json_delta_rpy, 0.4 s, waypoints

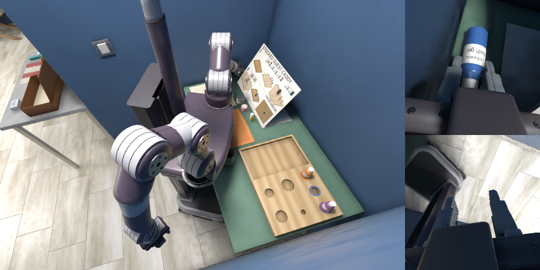R -34 -429 177, 1 0 -100, -52 -86 0, 48. L 147 704 22, 64 41 -65, 55 -84 1, 32. Base. Camera 193 -451 973, -19 51 -84, 97 25 -7

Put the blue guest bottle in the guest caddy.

{"right": {"position": {"x": -0.4, "y": -0.1, "z": -0.1}}, "left": {"position": {"x": -83.6, "y": -76.2, "z": 106.2}, "rotation": {"roll": -1.9, "pitch": 2.0, "yaw": -1.3}, "grip": 0.28}, "base": {"forward": -0.2, "left": -0.1, "turn_left": 0.0}}
